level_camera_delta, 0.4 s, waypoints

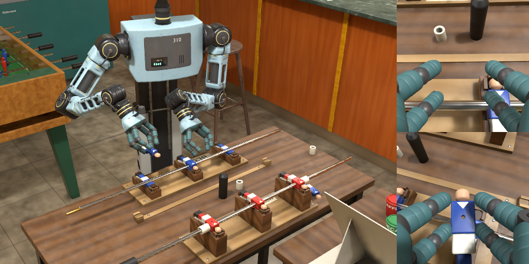R -172 884 1528, 58 70 -41, -59 0 -81, 21, tips 19 -19 131, 19 19 131, -19 20 131, -19 -19 131. L 19 960 1642, 47 66 -59, -80 4 -60, 42, tips 19 29 131, 19 -29 131, -19 -29 131, -19 32 132. Base. Camera 1922, 0 48 88, 100 0 0

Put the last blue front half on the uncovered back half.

R501500500500500500501t500500500i500500500m500479491r500520492 L623498481518508495501t500500500i500500500m500499500r500498500 B500500500
